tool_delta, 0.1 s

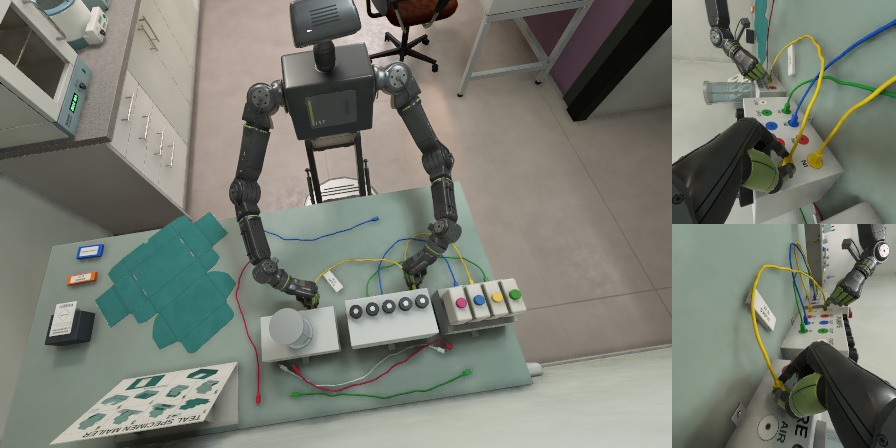R -168 1121 201, 17 76 -62, 97 -1 25, 0, tips 17 38 123, 17 59 125, 7 45 63, -10 43 55, -22 42 51. L 189 1067 255, 8 72 -69, 100 -2 9, 0, tips 17 -39 123, 16 -60 127, 6 -45 63, -10 -43 56, -22 -42 51. Base. Camera 1175, -7 91 42, 100 7 0

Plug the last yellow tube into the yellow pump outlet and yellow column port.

R500502500500499500501t500526488i504474488m500500500r500500500l500500500 L502501502499500500500t502474488i506534483m500500500r500500500l500500500
